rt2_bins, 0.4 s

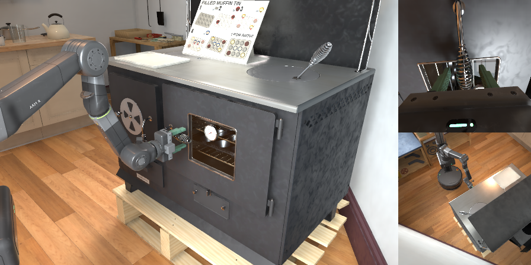R 762 245 775, 96 27 0, 0 0 100, 60. Base. Camera 249 -758 1294, 46 79 -40, 86 -51 0

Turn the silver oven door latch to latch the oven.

0 130 129 129 128 128 128 197 128 128 128
